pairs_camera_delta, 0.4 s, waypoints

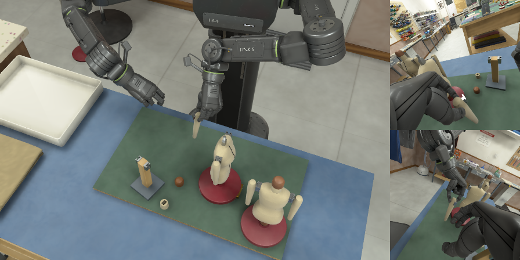R -125 -98 1185, 17 34 93, 85 42 -31, 37, tips 13 15 104, 20 64 105, 5 64 105, -9 33 55, -18 33 50. L 12 -42 1190, -30 59 75, -15 -81 57, 9, tips 12 -23 104, 13 -52 105, 5 -37 56, -9 -34 50, -18 -34 45. Base. Camera 1149, 0 -58 -81

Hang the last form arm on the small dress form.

R: position x=+0 y=+0 z=+0 rotation rx=+0.0 ry=+0.0 rz=+0.0 thumb thumb_x=+0 thumb_y=+0 thumb_z=+0 index index_x=+0 index_y=+0 index_z=+0 middle middle_x=+0 middle_y=+0 middle_z=+0 ring ring_x=+0 ring_y=+0 ring_z=+0 little little_x=+0 little_y=+0 little_z=+0 | L: position x=+62 y=+7 z=-60 rotation rx=+2.0 ry=-14.4 rz=-25.9 grip=-9 thumb thumb_x=+2 thumb_y=-17 thumb_z=-6 index index_x=+3 index_y=+17 index_z=-6 middle middle_x=+0 middle_y=+0 middle_z=-2 ring ring_x=+0 ring_y=-1 ring_z=-2 little little_x=+0 little_y=-1 little_z=-2 | base forward=+0 left=+0 turn_left=+0.0
